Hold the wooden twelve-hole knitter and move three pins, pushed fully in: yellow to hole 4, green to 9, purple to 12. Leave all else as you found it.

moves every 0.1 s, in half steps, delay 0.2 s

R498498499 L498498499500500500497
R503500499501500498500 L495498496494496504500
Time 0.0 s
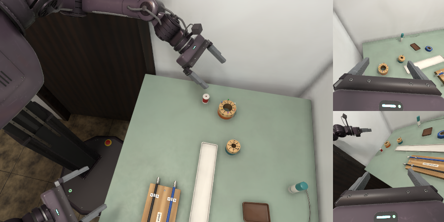C562 R440667282569544558540543419110e320638259 L533656369571553454444503417110e413626428

R508502501502502496500 L492500488487488512492
R515504500503504497500 L489504478476480521500
R522506498504504495500 L489504469468472530494
R529506499505504493500 L488504467464468535500
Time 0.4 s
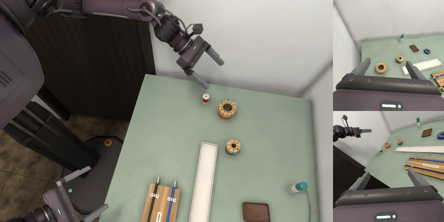C562 R442668282571542557540543419110e321639260 L532657366571554455452490413102e413628426

R530506499505504493500 L486506466462466534495
R529506499505504493500 L486506466462464534500
R526506500502504494500 L486504466464464535495e511530461
R528506501502504496500 L486504466464464535500
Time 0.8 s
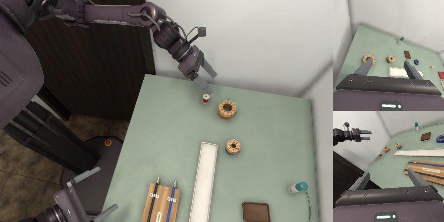C562 R449670282574536557540545420110e326642261 L530659359567560456483455412091e415634420

R528508501502504496500 L486504466464462535494
R529508499502504494500 L486504466465460533500
R529506499502504496500 L486504466467460534495
R528508501499504497500 L486504466467460534500
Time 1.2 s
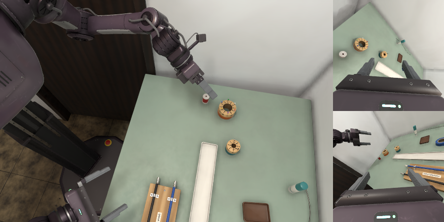C562 R456671282577533555539544419110e331644263 L527660351564565458522433429080e417640411

R529508499500504496500e526512511 L486506466467460534494e511526446
R527508498500502496500 L487506469467460532500e509526441
R529506499499502497500 L487504469467458532495
R528508501497504497500 L486504466469456533500
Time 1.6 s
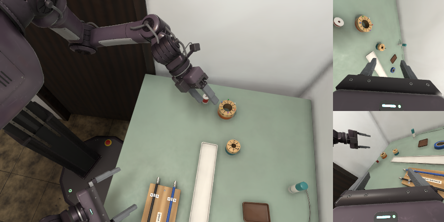C562 R463673282579531553538543418110e336646264 L525661344559570459557428460069e419646399

R529508499497504497500 L486506466469456533495
R526508500494504498500 L486506466470456531500
R529506499494504498500 L486504466472456532494e500512425
R529508499495502496500 L486504466472454532500e497510417
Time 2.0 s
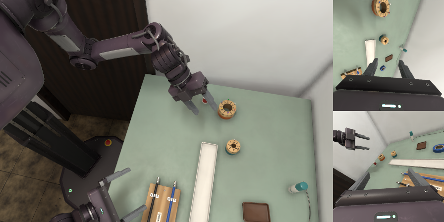C562 R470675282581531550537540416110e341648265 L522663336555574461581441501059e420649386

R529508499495502496500 L486504466473454530495
R526508500493504497500 L486504466473454530500
R527508498493504497500 L485504468475452531494
R528508501493502497500 L485506468475452531500
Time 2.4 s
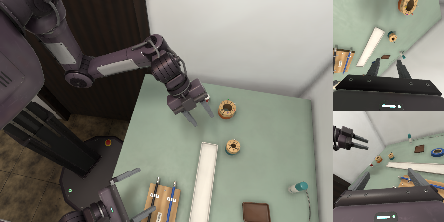C562 R477678281583531547536536414110e346649265 L520664329550578463584465541048e419650369

R528508501491502496500 L487504469475452529495
R529506499491504496500 L487504469476450527500
R528508501491504496500 L485504468478450528494
R529508499489504495500 L486504471478450528500
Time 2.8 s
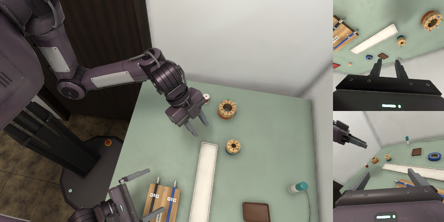C562 R484680281584531544535529411110e351649265 L517666321545582466566495575037e415650362

R529508499489504495500e523498490 L487504469478450528495
R529508499489504495500e522496479 L487506469479450526500
R529508499487504495500e521494474 L486506466481448527495
R529508499487502495500e523494475 L485504468481448527500
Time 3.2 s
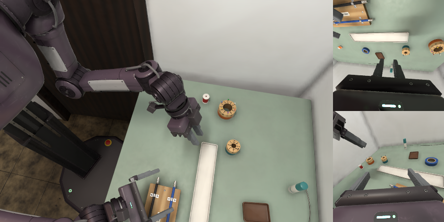C562 R491682281587531539533520408110e356649263 L515667314540586468531520593026e416650363

R529508499485502494500e525494476 L487502469481448525494
R529506499485504494500e526492478 L488504467481446525500
R528506501485504494500e527492481 L487504469483446526500
R524506499487504495500e526492485 L487504473485454522500
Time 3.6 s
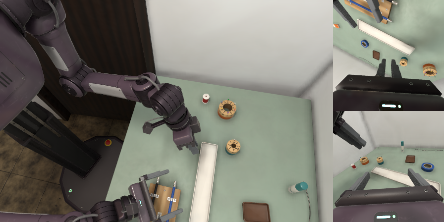C562 R498684281589531533532509406110e361647258 L512669306535589471486536592015e419650365

R518504499489502495500e522494489 L489502478490466515500
R509502499e514496493 L492500488494478509500
L495500496497492503497
hold
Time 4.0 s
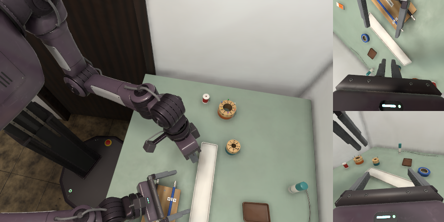C562 R502685280590531530531500405110e365646256 L511669301532591472457540581015e422650365

hold
hold
hold
hold
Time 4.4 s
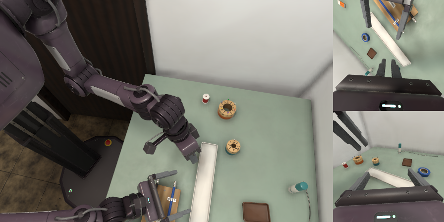C562 R502685280590531529531500405110e365646256 L510669301532591472456540581012e422650364

hold
R497498501499500497500
hold
hold
L495496502
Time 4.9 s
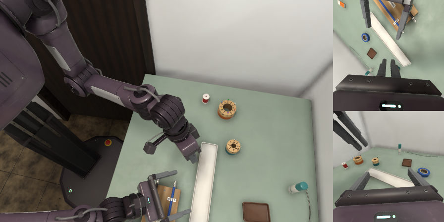C562 R502685280591530529531500405110e365646256 L511670301532591472457540581012e422650364

hold
L497498501
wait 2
B502500504
B506501514
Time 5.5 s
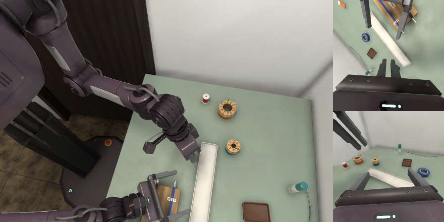C562 R502685280591530529531500405110e365646256 L510669301532591472457540581012e422650364

B511503528
B517504541
B522506553
B525507562
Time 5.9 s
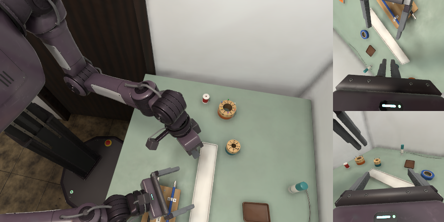C562 R508685287589530535536500407110e376646254 L515669308533591474452540578012e424650366

B527507568
B528508571
B529508572
B528508569
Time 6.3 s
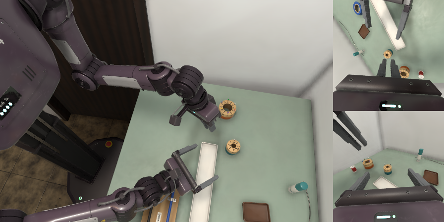C562 R527685311580530551554500416110e404646253 L530669333538591481437540567012e428650373

R497498501 B526507564
B522506556
B518505546
B514503535
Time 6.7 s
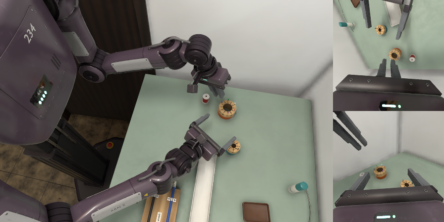C562 R541685340568530567570500429110e431646258 L539669363541591489425540553012e431650380

B509502522
hold
hold
hold
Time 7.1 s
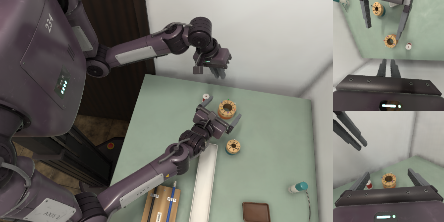C562 R545685355561530573577500436110e441646261 L540669377542591493420540545012e431650383

hold
hold
hold
hold
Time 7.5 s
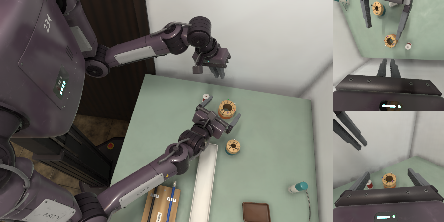C562 R544685354562530573576500435110e441646261 L540669376542591493421540546012e432650383

hold
hold
hold
R498500499 L498500499
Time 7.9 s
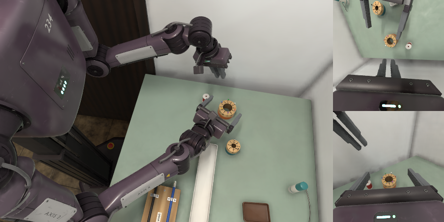C562 R544685354562530573576500435110e441646261 L540669376542591493421540546012e432650383

R498510499e504510502 L498510499e504510500
R498526499e504528502 L498526499e504528500
R498540499e504540502 L497540501e504540500
R498546499e505542504 L497546501e502542501
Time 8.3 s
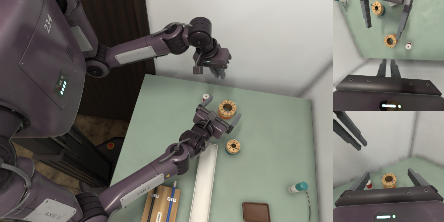C562 R544687354562530573576500435110e441649261 L540671376542591493421540546012e432653383

R497544501e505540504 L498546499e502540501
R497538501e504538502 L498540499e504540502
R498526499e503538499 L498526499e509538499
Re503522499 Le509522499
